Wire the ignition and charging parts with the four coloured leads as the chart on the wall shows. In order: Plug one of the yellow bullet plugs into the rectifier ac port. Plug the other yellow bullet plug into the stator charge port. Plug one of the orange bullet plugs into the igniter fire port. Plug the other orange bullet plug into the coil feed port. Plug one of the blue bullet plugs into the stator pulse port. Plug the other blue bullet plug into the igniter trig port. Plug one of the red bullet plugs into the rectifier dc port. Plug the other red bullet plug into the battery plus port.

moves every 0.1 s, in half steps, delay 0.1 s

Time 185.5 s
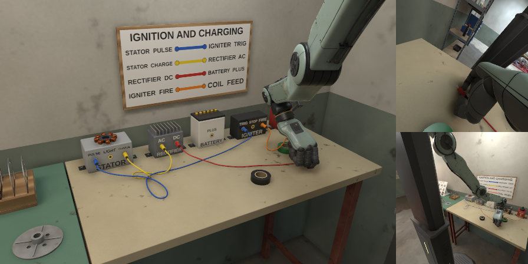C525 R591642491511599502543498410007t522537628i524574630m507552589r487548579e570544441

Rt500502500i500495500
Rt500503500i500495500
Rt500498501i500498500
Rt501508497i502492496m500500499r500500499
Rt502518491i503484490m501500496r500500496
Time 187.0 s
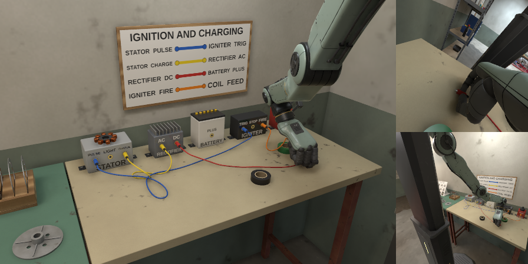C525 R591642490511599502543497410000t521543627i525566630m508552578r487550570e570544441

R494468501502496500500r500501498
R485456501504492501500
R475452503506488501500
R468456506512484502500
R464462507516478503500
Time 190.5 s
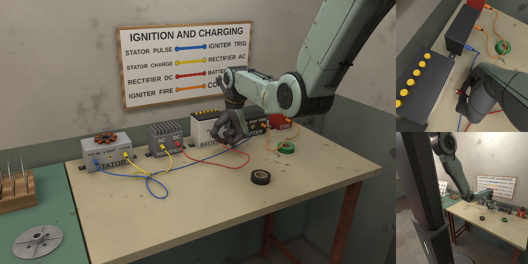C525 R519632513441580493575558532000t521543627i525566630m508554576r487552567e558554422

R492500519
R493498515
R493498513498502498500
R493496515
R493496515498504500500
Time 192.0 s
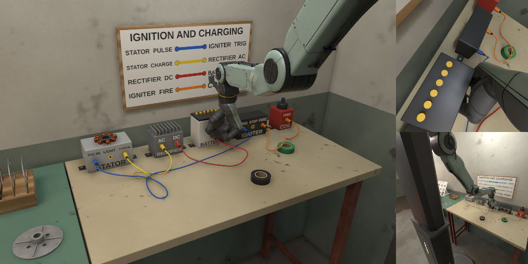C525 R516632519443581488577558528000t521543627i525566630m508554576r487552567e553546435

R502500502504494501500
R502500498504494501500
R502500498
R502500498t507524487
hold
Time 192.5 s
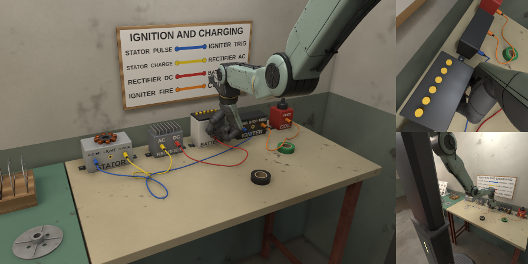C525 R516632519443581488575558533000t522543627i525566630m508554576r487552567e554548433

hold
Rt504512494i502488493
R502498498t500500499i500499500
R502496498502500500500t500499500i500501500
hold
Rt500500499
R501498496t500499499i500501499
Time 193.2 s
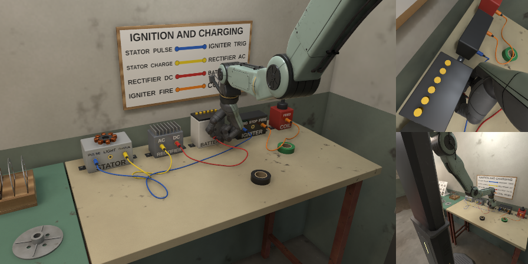C525 R517632519443581488575557533001t522541628i525568631m508554576r487552567e555548432

R502490492t500495499i500505499m500500501r500500501
R505480487500498498500t500491502i499511500m500499506r500498505
R511468474503496495500t500489502i498515499m500499507r500499506
R516458460506496489500t500489502i498514500m500500507r500499506
R521460447512492480500t500491500m500500507r500499506
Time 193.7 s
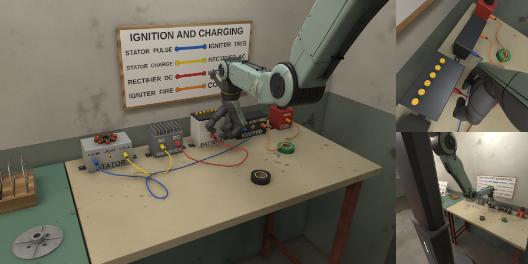C525 R519626514446583489576554535017t522531629i523581630m508553581r487551572e556552426

R522462443518488471500t500495500i499504501m500499506r500499505
R522468443523484466500t500499500m500499505r500498505
R519472447528484463500
R521472447527486465500
R521470445527488469500
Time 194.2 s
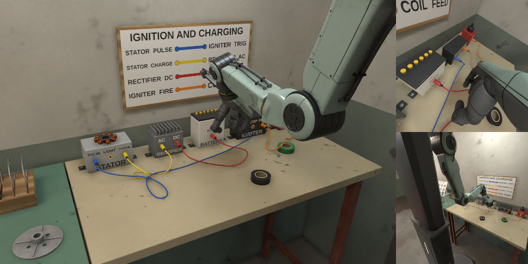C525 R526617500473596504582521553025t522526629i522587631m508552589r487548579e559561405

R520472449521490478500
R516478458513494486500
R511486474507496493500
R506494489503498496500
R501500496
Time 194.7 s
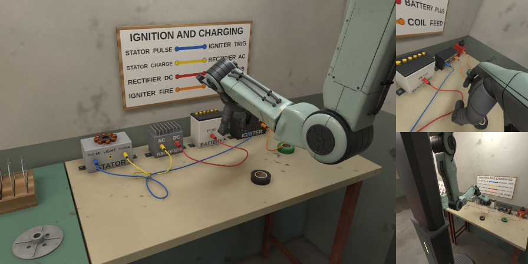C525 R531611490487598517580501560025t522526629i522587631m508553589r487548580e566564389

hold
R500500500
hold
hold
hold
hold
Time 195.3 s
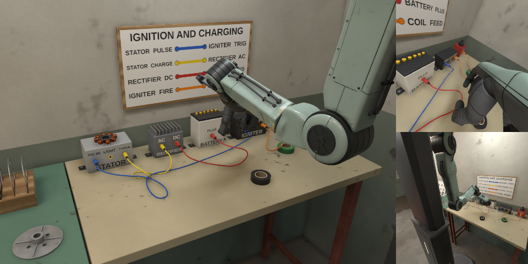C525 R531611489487598517580500560025t522526629i522587631m508553589r487548580e566564388

hold
hold
hold
hold
hold
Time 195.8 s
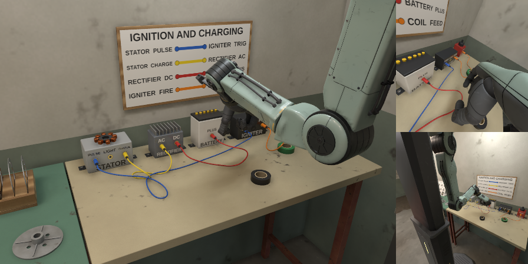C525 R531611489487598517580500560025t522526629i522587631m508553589r487548580e566564388

done
